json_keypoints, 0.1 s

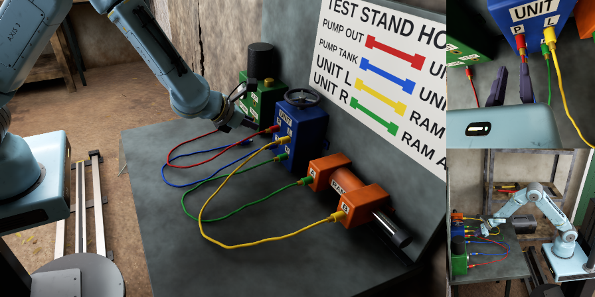R 670 -143 126, 81 -1 -59, -1 -100 0, 22. Base. Camera 372 -733 551, 27 75 -60, 93 -36 -2
{"arm": {"points": [573.1, -142.0, 196.0, 670.7, -122.3, 125.6, 670.1, -164.7, 125.8]}, "base": [0.0, 0.0, 0.000]}

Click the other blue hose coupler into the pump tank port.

{"arm": {"points": [553.5, -102.9, 182.1, 651.6, -86.2, 111.7, 649.8, -128.6, 111.9]}}
